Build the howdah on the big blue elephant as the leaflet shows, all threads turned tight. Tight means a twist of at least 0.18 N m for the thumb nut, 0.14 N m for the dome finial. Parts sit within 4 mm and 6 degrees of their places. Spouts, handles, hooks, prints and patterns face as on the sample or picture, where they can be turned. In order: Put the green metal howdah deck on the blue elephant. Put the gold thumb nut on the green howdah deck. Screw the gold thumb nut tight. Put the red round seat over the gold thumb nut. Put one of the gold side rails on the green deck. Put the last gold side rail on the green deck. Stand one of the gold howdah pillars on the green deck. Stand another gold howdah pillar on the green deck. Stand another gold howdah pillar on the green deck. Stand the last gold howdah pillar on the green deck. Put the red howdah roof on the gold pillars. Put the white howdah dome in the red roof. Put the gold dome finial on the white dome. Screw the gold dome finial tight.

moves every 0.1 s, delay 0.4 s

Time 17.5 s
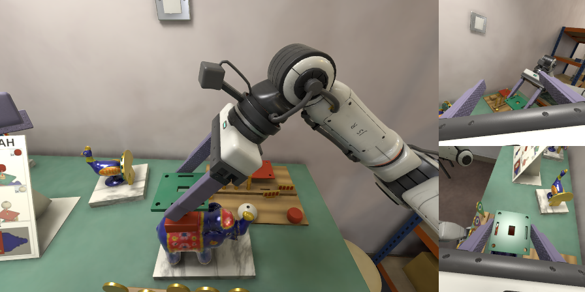C534 R482567305436577499498499600084e587560309 L450521294570507571568462437128e392590234

hold
hold
R498503501500500501500
R496506501
R498508501500500501500
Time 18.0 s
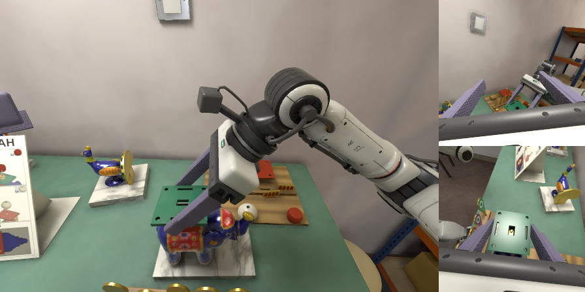C534 R481572304436577499498500600084e587562308 L450521294570507571568462437128e392590234

R499508500
R500507500
R500506500
R500505500
R501504500
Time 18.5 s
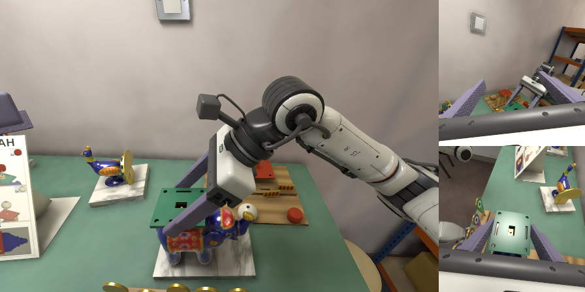C534 R480575305435576499498500600084e588564307 L450521294570507571568462437128e392590234

R501504500
R500503500
R500502500
hold
hold
